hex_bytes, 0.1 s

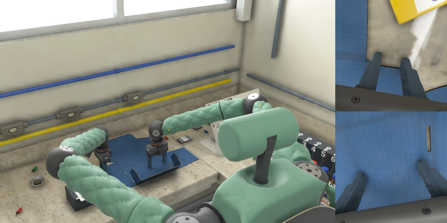R -47 1106 1596, 0 100 0, 82 0 58, 80. L -323 1109 1539, 0 100 0, -51 0 86, 30. Base. Camera 1121, 0 45 89, 100 -1 0

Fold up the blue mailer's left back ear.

8007FB7FF80080080045F800800800800800800BA2800800800
